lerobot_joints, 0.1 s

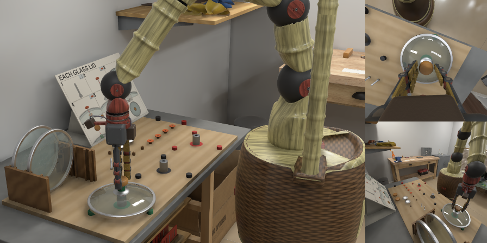R joints -29 14 35 95 0 36 -163, 494 255 105, 0 -1 -100, -21 98 0, 49. Torso joints 255. Base. Camera -52 1391 772, 28 -89 -37, -95 -30 1
{"j1.pos": -28.8, "j2.pos": 14.0, "j3.pos": 35.4, "j4.pos": 95.1, "j5.pos": -0.2, "j6.pos": 35.6, "j7.pos": -163.3, "grip.pos": 37, "t1.pos": 255.5, "forward.pos": 0.0, "left.pos": 0.0, "turn_left.pos": 0.0}

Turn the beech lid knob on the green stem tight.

{"j1.pos": -28.7, "j2.pos": 13.9, "j3.pos": 35.5, "j4.pos": 95.2, "j5.pos": -0.2, "j6.pos": 35.2, "j7.pos": -163.4, "grip.pos": 37, "t1.pos": 255.5, "forward.pos": 0.0, "left.pos": -0.1, "turn_left.pos": 0.0}
